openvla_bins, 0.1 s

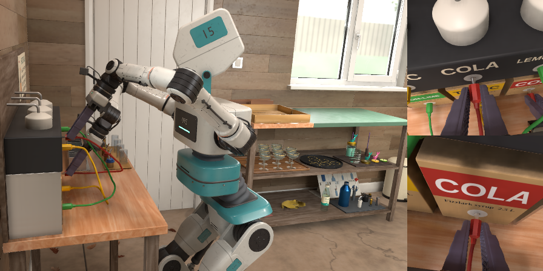R -497 133 1461, -58 82 -1, -35 -24 90, 17. L -432 -3 1284, -58 81 -1, -34 -24 91, 17. Base. Camera 551, 6 -97 -23

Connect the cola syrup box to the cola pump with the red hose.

126 128 127 127 128 129 1 126 128 127 128 128 128 0 128 128 128
